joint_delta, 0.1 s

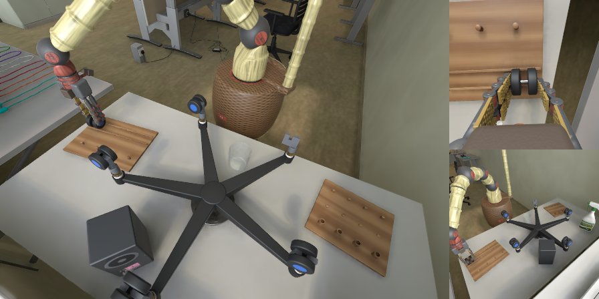R joints 24 42 24 61 0 54 -51, 700 -294 65, 0 1 -100, 45 -89 -1, 49. Torso joints 184. Base. Camera 790 539 679, -48 -41 -78, -70 71 6

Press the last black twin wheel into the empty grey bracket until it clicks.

R499486495504500515501491 B500500500
